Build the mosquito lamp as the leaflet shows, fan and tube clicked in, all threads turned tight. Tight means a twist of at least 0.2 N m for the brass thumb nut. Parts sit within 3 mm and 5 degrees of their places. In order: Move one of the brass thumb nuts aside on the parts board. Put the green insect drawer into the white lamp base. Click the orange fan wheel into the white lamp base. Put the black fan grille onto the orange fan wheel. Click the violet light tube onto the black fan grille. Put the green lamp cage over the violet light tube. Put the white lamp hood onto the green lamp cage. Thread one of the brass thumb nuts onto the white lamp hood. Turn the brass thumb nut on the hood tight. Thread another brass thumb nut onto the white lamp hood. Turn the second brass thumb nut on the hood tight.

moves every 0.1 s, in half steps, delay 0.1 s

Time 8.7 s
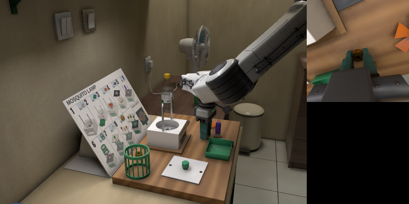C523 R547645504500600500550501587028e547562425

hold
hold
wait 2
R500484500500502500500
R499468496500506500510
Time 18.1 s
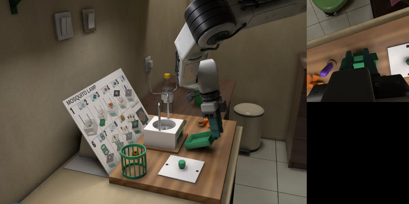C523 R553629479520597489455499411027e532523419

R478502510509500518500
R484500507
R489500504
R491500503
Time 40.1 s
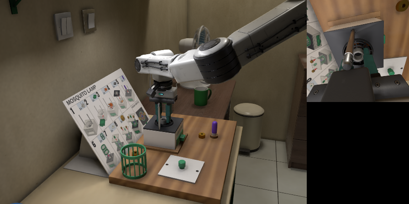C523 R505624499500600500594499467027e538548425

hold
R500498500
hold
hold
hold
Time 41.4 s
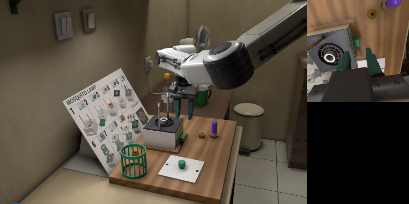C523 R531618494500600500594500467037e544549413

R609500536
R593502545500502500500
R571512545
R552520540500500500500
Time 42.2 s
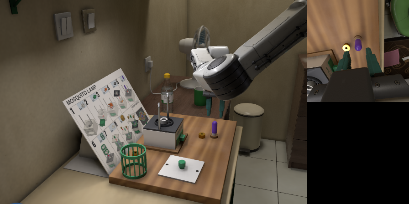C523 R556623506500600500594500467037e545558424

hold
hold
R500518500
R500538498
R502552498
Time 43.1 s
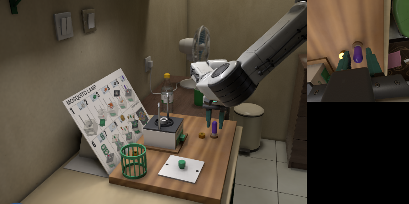C523 R556636506500600500594500467037e548563425

hold
hold
R500498500500500500473
hold
hold
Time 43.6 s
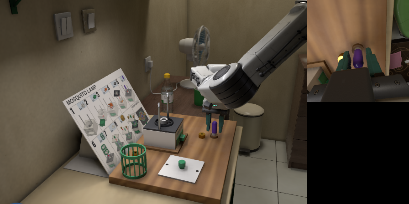C523 R556639506500600500594500467037e549564425

hold
hold
hold
hold
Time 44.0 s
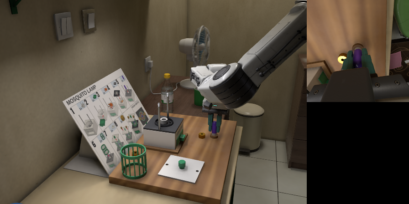C523 R556639506500600500594500467020e549564425

hold
R500488500
R500472500
R498448500
R494430499e476470496
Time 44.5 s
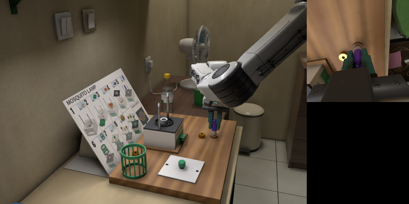C523 R556633506500600500594500467020e548562424

R472418497e471458493
R448416493
R419426488
R397444484
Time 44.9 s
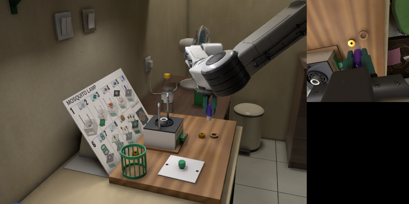C523 R548618505500600500594500467020e543555423

R385464483
R385480483
R391492483500500500500e486472499
R403498485e487476506
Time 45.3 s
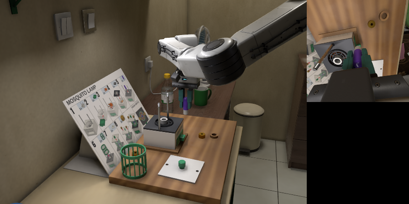C523 R524611501501600500594499467020e539547420

R419500488e488482510
R439500491
R458500495
R474498497
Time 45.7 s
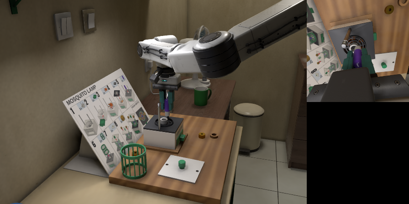C523 R508611499501600500594499467020e537543422

R488498498
hold
hold
hold
R502512500
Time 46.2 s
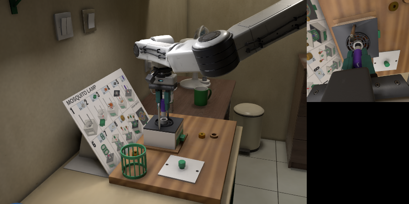C523 R505611499500600500594500467020e537543423

R502524500
R502528500
R500524500
R500524500
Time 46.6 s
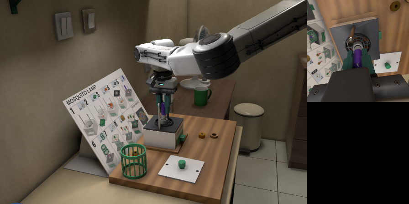C523 R505615499500600500594500467020e537545423

R500524500
R502526500
R502530500
R502530498
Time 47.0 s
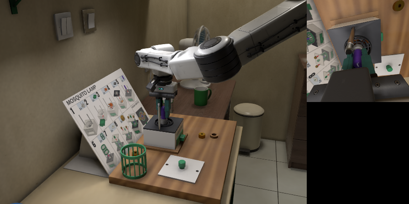C523 R505619499500600500594500467020e538547424

hold
hold
R502520498
R502510500
R502502500
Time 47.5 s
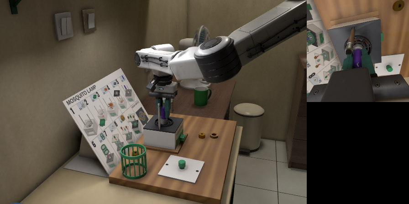C523 R505619499500600500594500467020e538547424

R502494500
R502492500
hold
R500496500
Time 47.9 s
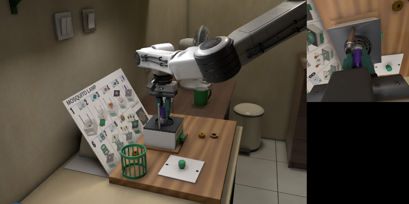C523 R505618499500600500594500467020e538547424

hold
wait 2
R500502500
R500506500500500500513
hold
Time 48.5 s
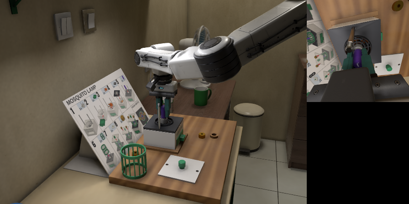C523 R505618499500600500594500467020e538547424

hold
hold
hold
hold
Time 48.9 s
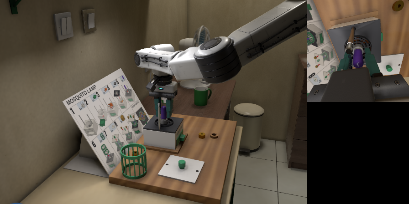C523 R505618499500600500594500467033e538547424

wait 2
R500486500e494488497
R500468500e491478494
R500440498
R497420493500498500540
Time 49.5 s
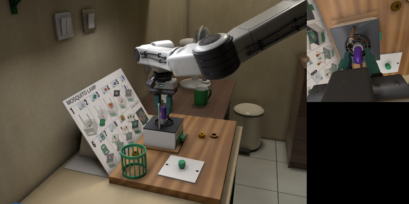C523 R505612498500600500594500467033e537543423

R486414475500496500540
R474424451500492500540
R459446422500488500540e510466445
R449474401500484500540e519476438
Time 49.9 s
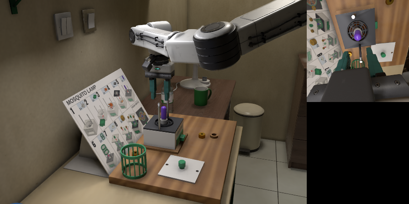C523 R501597491500600500596500471044e536537417

R441516390500482500540e526498444
R441552388500482500536e531518453
R444576390500484500500e530532467
R449582399500486500500e526532478
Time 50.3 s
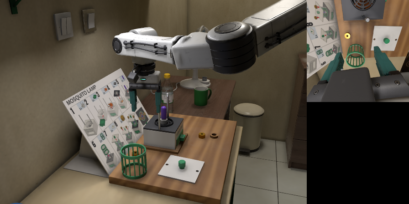C523 R489602468500600500599500484074e541536406

R458574417498488500500
R467560437498490502500
R477540459500494502500
R488524476500496502500
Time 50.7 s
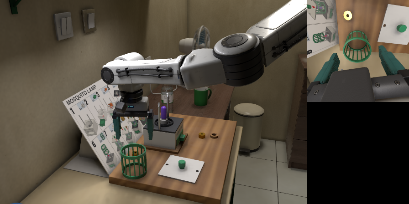C523 R480618450501600500600499492094e546543403

R496510491
hold
R500500500500500500500
hold
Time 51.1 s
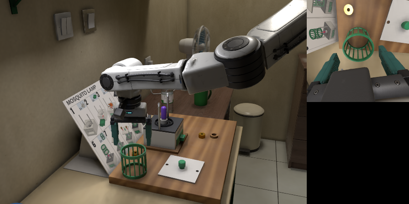C523 R479619449500600500600500493094e546543403

R500502502
R502520502
R502542500
R502550498
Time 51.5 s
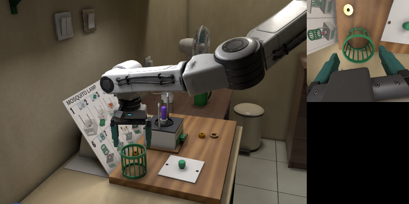C523 R479622449500600500600500493094e546544404

R502544498
R502526502
hold
hold
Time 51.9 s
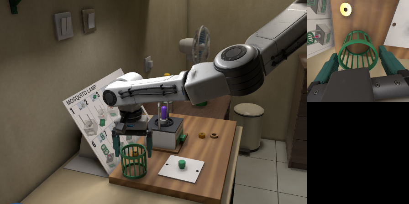C523 R480630449500600500600500493094e547549406

R500498498500500500496
hold
hold
hold
R500500502500500500496
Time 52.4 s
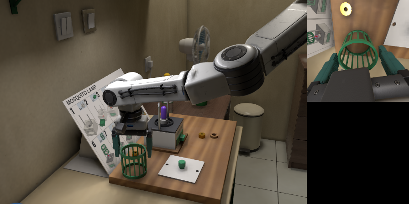C523 R480630449500600500600500493090e547549406

hold
R500500500500500500496
hold
R500498500500500500496
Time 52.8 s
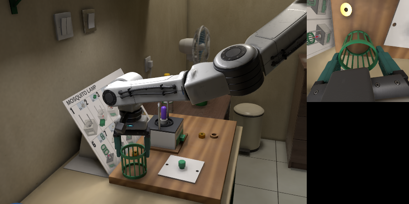C523 R480630449500600500600500493082e547549407

hold
hold
hold
R500488500500500500496
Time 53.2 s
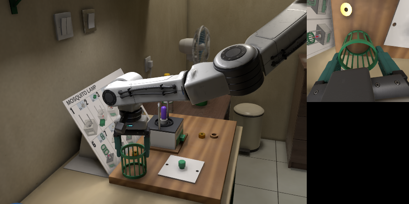C523 R480630449500600500600500493081e547549407

R500474500
R500452500e495472483
R502434500
R505418505
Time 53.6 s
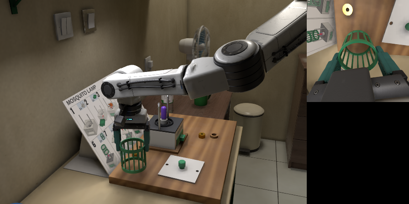C523 R479623449500600500600500493081e546546405

R507412516500498498500
R511410543500494498500
R514412568500490500500e475460514
R512412592500486500500e463456534
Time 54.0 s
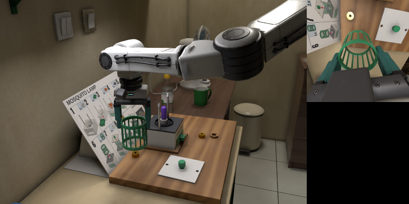C523 R481604455500600500600500496081e545538402

R508412605500484500500e458460551
R510416614500484500500e456462563
R514424612500484500500e459464568
R532438605500484498500e469472561
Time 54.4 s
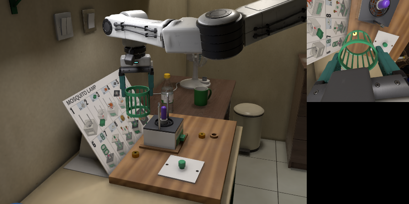C523 R484584481500600500600500509081e534527415

R550456594500486500500
R565474570502486500500
R571490547502488500500
R564502526500490498500
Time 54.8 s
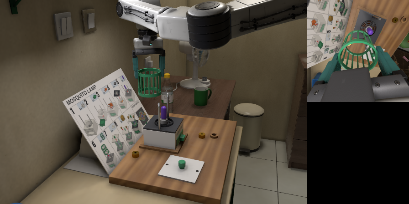C523 R495578496500600500598500519081e531526422

R552508513500492498500
R535512506
R520514504500498500500
R508508501
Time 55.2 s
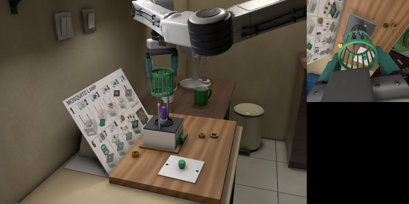C523 R505580499500600500597500523081e532529421

hold
hold
R500520500e500502502
R500542500
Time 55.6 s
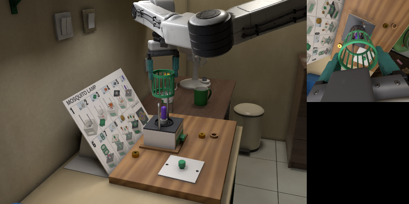C523 R505581499500600500597500524081e533530421

R502558498
R502566500
R500570500
R500568500
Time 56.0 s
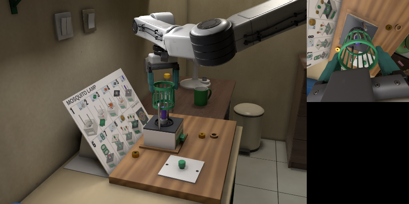C523 R505594499500600500597500524081e534535421

R502560498
R502550500e508520503
R500534500e503510505
R500522500
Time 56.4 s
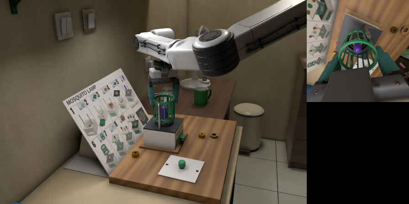C523 R505607499500600500597500524081e537542422

R500516500
R500514500
R500508500
hold
